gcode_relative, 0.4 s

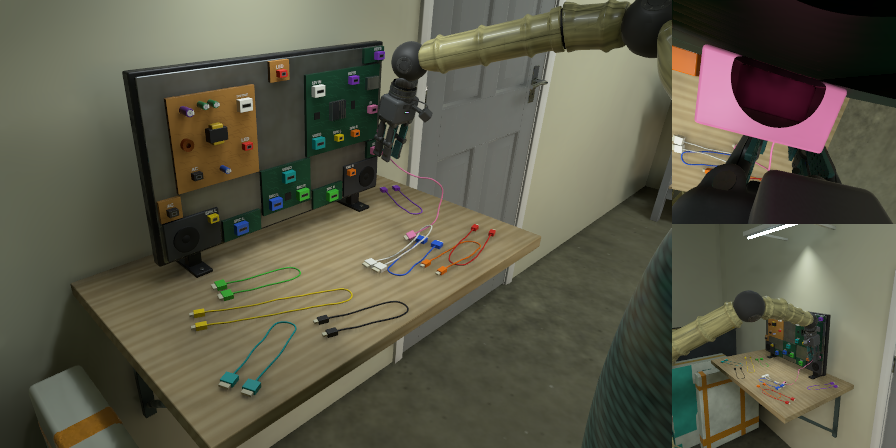R 943 -289 166, 22 3 -97, 11 -99 0, 25. Camera 14 575 589, 71 -54 -45, -60 -80 1

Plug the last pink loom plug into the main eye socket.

G91 G1 X0.5 Y1.9 Z-0.1 A0.0 B0.0 C0.1 S26.9
